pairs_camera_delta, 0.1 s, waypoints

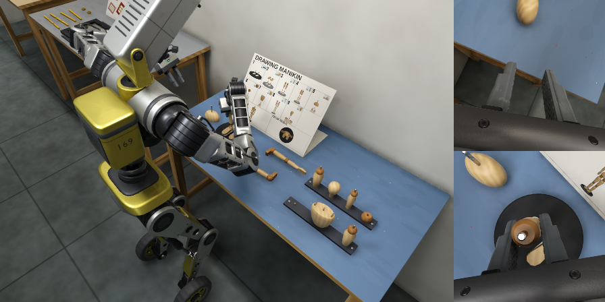R 18 -163 1366, -9 30 95, 97 -18 15, 25. L -223 -317 1458, 50 79 36, -56 61 -57, 31. Base. Camera 979, -1 -70 -72

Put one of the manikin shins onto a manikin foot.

R: position x=+1 y=+3 z=+3 rotation rx=+0.0 ry=+0.0 rz=+0.1 grip=-25 | L: position x=+1 y=+0 z=-1 rotation rx=+0.0 ry=+0.3 rz=+0.5 grip=+1 | base forward=+0 left=+0 turn_left=+0.0
